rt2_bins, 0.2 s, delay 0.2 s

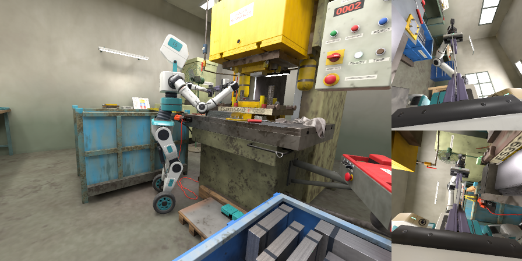R 421 -173 1048, -22 97 0, 1 0 -100, 2. L 434 31 1049, -46 -89 -1, 0 0 100, 2. Base. Camera -150 -1609 890, 27 95 -16, 96 -26 4

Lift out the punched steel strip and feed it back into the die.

0 128 128 128 128 128 128 192 128 128 128 128 128 128 255 128 128 128
